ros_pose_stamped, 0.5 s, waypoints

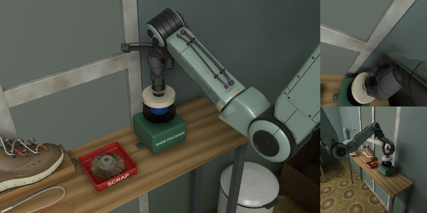R 640 14 223, 1 0 -100, 82 -57 1, 27, tips 20 32 148, 32 78 151, 9 79 149, -13 51 68. Camera -111 525 827, 65 -45 -61, -58 -82 -2
pose: {position: {x: 0.6395, y: 0.0140, z: 0.2225}, orientation: {x: 0.885, y: 0.465, z: 0.005, w: 0.001}}
gripper: {position: 0.0274}
thumb: {thumb_x: 0.0195, thumb_y: 0.0319, thumb_z: 0.1484}
index: {index_x: 0.0317, index_y: 0.0775, index_z: 0.1506}
middle: {middle_x: 0.0086, middle_y: 0.0794, middle_z: 0.1494}
ring: {ring_x: -0.0134, ring_y: 0.0507, ring_z: 0.0677}

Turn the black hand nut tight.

pose: {position: {x: 0.6390, y: 0.0137, z: 0.2234}, orientation: {x: 0.997, y: 0.078, z: 0.000, w: -0.001}}
gripper: {position: 0.0126}
thumb: {thumb_x: 0.0223, thumb_y: 0.0505, thumb_z: 0.1434}
index: {index_x: 0.0294, index_y: 0.0658, index_z: 0.1473}
middle: {middle_x: 0.0078, middle_y: 0.0717, middle_z: 0.1467}
ring: {ring_x: -0.0133, ring_y: 0.0507, ring_z: 0.0676}
